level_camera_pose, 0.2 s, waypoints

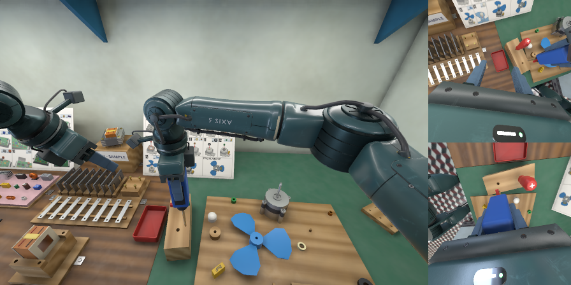R -87 337 316, 2 100 0, -8 0 100, 42. L -267 273 341, 28 86 43, 84 0 -55, 56. Base. Camera 585, 0 54 84, 100 0 0
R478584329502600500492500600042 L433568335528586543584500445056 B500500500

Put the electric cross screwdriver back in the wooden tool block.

R477584329502600500492500600032
